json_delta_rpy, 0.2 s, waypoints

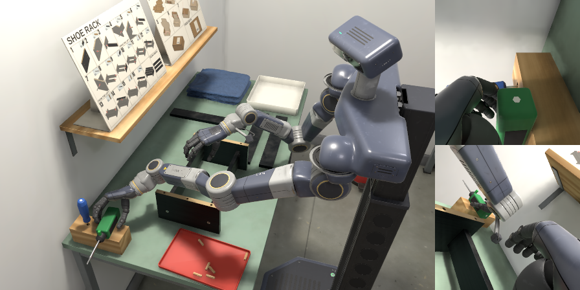R 534 -9 184, 39 24 -89, 61 66 44, 80, tips 15 -1 124, 21 94 125, 4 94 125, -13 95 121, -27 92 108. L 749 303 95, 3 78 -63, -97 -12 -19, 55, tips 15 -12 124, 21 -82 125, 4 -82 125, -12 -83 121, -27 -85 109. Base. Camera 153 1005 1093, 23 -75 -62, -96 -30 0

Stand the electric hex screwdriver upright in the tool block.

{"right": {"position": {"x": 0.0, "y": 0.3, "z": -0.1}, "thumb": {"thumb_x": 0.2, "thumb_y": 0.3, "thumb_z": -0.2}, "index": {"index_x": -0.1, "index_y": -0.2, "index_z": -0.1}, "middle": {"middle_x": 0.0, "middle_y": 0.2, "middle_z": 0.0}, "ring": {"ring_x": 0.0, "ring_y": 0.2, "ring_z": 0.0}, "little": {"little_x": -0.9, "little_y": 3.5, "little_z": -1.6}}, "left": {"position": {"x": 0.0, "y": 0.0, "z": -2.0}, "rotation": {"roll": 0.0, "pitch": -0.1, "yaw": 0.0}, "thumb": {"thumb_x": 0.1, "thumb_y": 0.3, "thumb_z": 0.0}, "index": {"index_x": 0.0, "index_y": -0.2, "index_z": 0.0}, "middle": {"middle_x": 0.0, "middle_y": -0.2, "middle_z": 0.0}, "ring": {"ring_x": 0.0, "ring_y": 0.2, "ring_z": 0.0}, "little": {"little_x": 0.0, "little_y": -0.1, "little_z": 0.0}}, "base": {"forward": 0.1, "left": 0.1, "turn_left": 0.0}}
